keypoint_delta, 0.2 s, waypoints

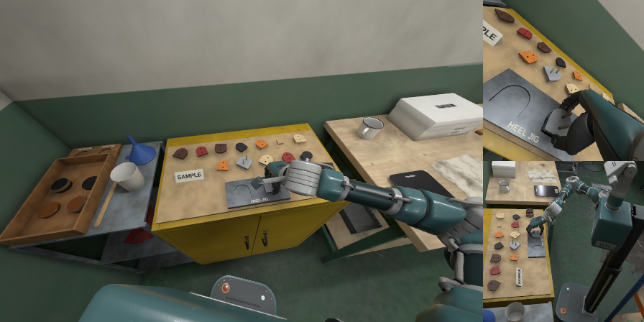R 109 508 304, 0 100 0, -15 0 99, 49, tips 15 16 124, 24 80 125, 6 80 125, -10 42 56, -22 42 51. Base. Head 12 51. Camera 558, 0 78 63, 100 0 0

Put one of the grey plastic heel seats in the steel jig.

R500500501498501514503501485t503529493i498484497m500485496r500500500l501500500 B500500500
